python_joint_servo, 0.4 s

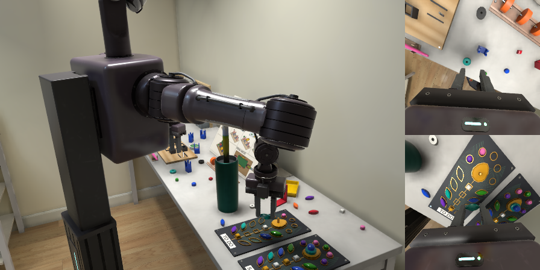R joints 80 78 -104 126 -72 -15 106, 325 -306 889, 0 0 -100, 50 -87 0, 33. L joints 99 66 -117 121 -72 -6 -29, 377 276 918, 0 0 -100, 15 -99 0, 34. Torso joints 780. Base. Camera -333 -903 1460, 56 76 -33, 79 -60 -5
right.servo_j([1.403, 1.361, -1.814, 2.195, -1.257, -0.267, 1.843])
right.gripper.move(0.033)
left.servo_j([1.721, 1.152, -2.035, 2.104, -1.251, -0.111, -0.506])
left.gripper.move(0.034)
torso.move(0.780)
base.move(0.000, 0.000, 0.000)

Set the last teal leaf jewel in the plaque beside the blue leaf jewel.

right.servo_j([1.297, 1.379, -1.921, 2.215, -1.086, -0.402, 1.843])
right.gripper.move(0.000)
left.servo_j([1.718, 1.150, -2.037, 2.099, -1.247, -0.112, -0.508])
torso.move(0.781)
